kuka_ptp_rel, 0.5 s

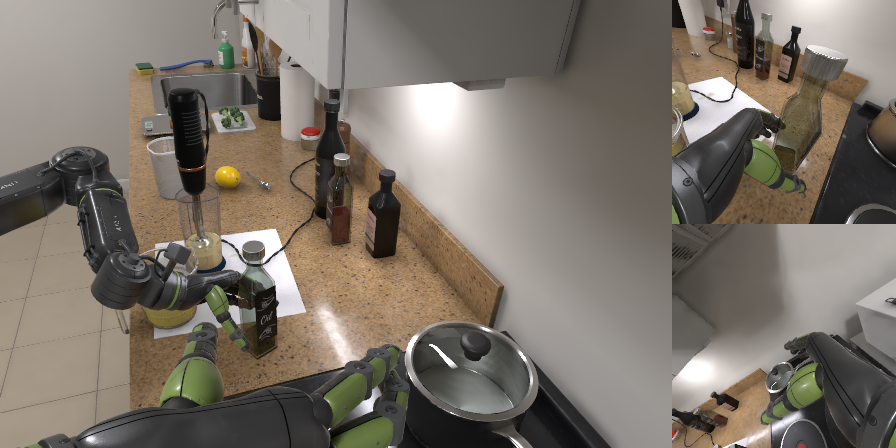R joints 75 64 -21 111 -103 74 -84, 492 -272 395, 48 81 -33, 86 -51 0, 96, tips 15 -12 123, 21 106 124, 4 106 125, -13 107 122, -28 104 102. L joints 89 43 -98 124 26 -86 157, 535 127 57, 59 -44 -68, -61 -80 0, 87, tips 15 4 125, 22 -97 126, 4 -99 126, -13 -97 122, -27 -99 105. Torso joints 379. Camera 436 -486 624, 30 80 -52, 94 -33 3

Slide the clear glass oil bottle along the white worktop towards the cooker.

L: PTP_REL {A1 1.11, A2 0.38, A3 1.28, A4 0.72, A5 1.84, A6 -0.79, A7 -1.01}
L: GRIP(96.0)
L: SET_thumb({thumb_x -0.1, thumb_y 4.9, thumb_z -1.0})
L: SET_index({index_x -0.9, index_y -4.5, index_z -1.1})
L: SET_middle({middle_x -0.1, middle_y -4.7, middle_z -0.6})
L: SET_ring({ring_x -0.1, ring_y -5.4, ring_z -0.2})
L: SET_little({little_x -0.8, little_y -3.0, little_z -2.6})
